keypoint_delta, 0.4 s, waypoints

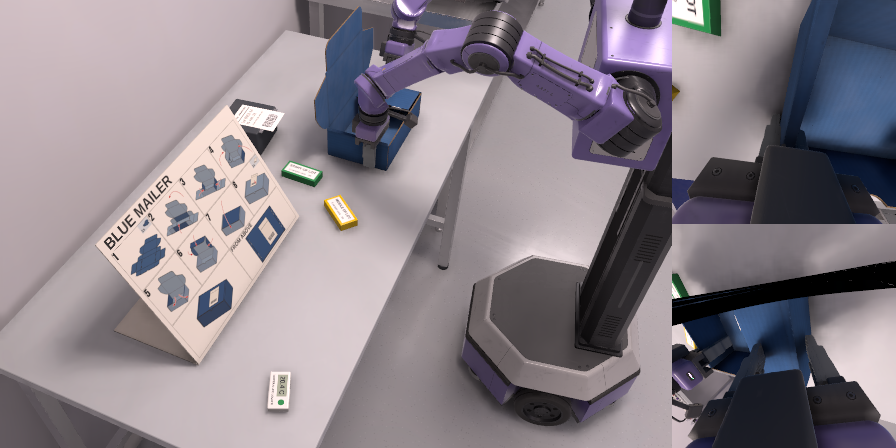R 137 985 1440, -18 90 -39, 37 43 82, 59. L 79 1040 1229, -1 100 0, 41 0 91, 13. Base. Camera 1060, 0 72 70, 100 0 0

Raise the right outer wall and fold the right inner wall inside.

R486517468532547571526496559 L500500500496500491504500509 B500500500
